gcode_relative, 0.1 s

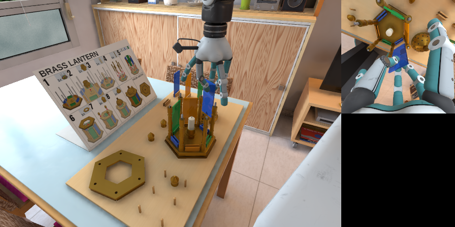R 478 -101 211, -3 1 -100, -15 -99 0, 3, tips 0 -8 147, 93 -31 143, 7 8 147, -6 8 148, -93 -30 143. Camera 146 329 488, 63 -52 -58, -64 -77 -1

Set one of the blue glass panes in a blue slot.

G91 G1 X0.0 Y-0.2 Z-6.7 A0.0 B0.3 C0.2 S0.0
